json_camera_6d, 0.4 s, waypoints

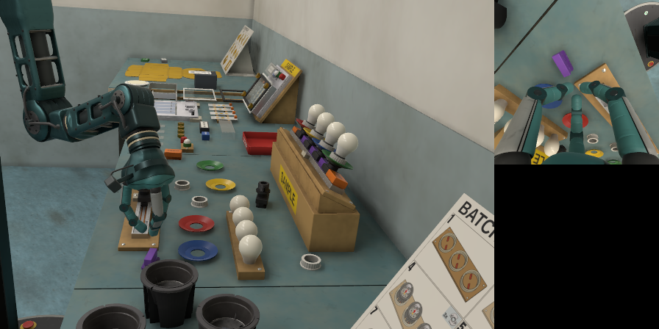R -189 120 964, -2 94 35, -50 -32 81, 13, tips 0 -15 152, 13 7 152, -13 8 152. Base. Camera 1318, 7 -94 -34
{"arm": {"position": [-0.189, 0.120, 0.964], "rotation": [-0.868, 0.155, -0.472, -0.496, -0.316, 0.808], "gripper": 0.013, "thumb": [0.000, -0.015, 0.152], "index": [0.013, 0.007, 0.152], "middle": [-0.013, 0.008, 0.152]}, "base": [0.000, 0.000, 0.000]}

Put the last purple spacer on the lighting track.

{"arm": {"position": [-0.179, 0.129, 0.940], "rotation": [-0.890, 0.113, -0.443, -0.454, -0.331, 0.828], "gripper": 0.033, "thumb": [0.000, -0.028, 0.152], "index": [0.024, 0.014, 0.152], "middle": [-0.024, 0.014, 0.152]}, "base": [0.000, 0.000, 0.000]}
